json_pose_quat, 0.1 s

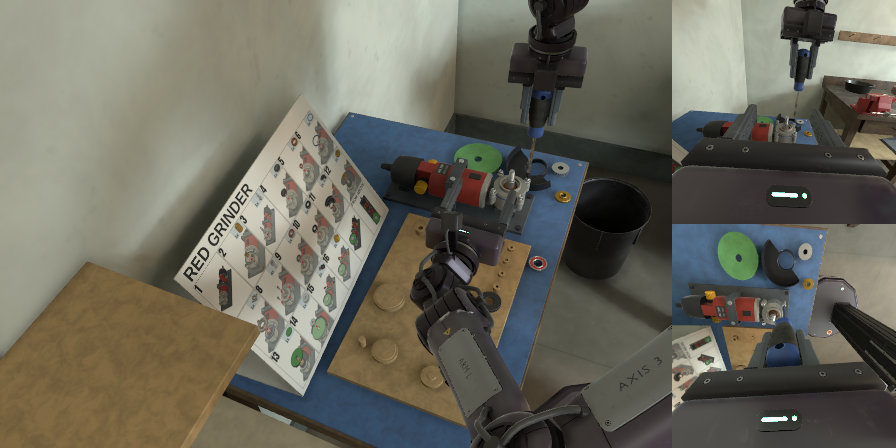R 371 -224 225, -1 7 -100, -99 -15 0, 33. L 412 -54 192, 0 -100 0, -100 0 0, 75. Base. Camera 269 607 898, 36 -55 -75, -90 -43 -12
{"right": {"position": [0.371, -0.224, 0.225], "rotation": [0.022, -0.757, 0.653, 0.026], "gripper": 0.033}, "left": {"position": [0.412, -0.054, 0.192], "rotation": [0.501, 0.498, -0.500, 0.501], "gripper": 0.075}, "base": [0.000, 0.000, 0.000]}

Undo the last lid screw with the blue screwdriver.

{"right": {"position": [0.371, -0.224, 0.226], "rotation": [0.028, -0.566, 0.824, 0.019], "gripper": 0.000}}
